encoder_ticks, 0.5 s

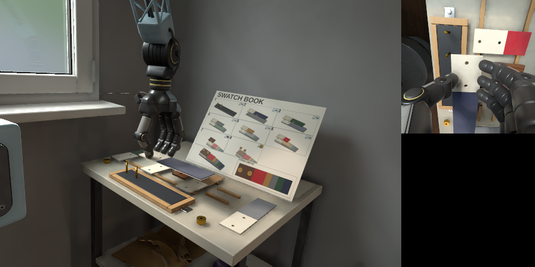R joints -19 42 -4 106 5 32 21, 684 175 905, 0 0 -100, 99 -15 0, 33, tips 0 -29 176, 30 27 178, 0 27 178, -30 27 178. Torso joints 569. Camera 70 -338 1158, 83 50 -24, 53 -84 9
1832,2528,2001,3253,2103,2413,2283,33,0,-29,176,30,27,178,0,27,178,-30,27,178,569

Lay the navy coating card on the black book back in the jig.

1785,2523,1995,3270,2108,2403,2327,18,0,-9,169,30,17,175,0,17,175,-30,17,175,569
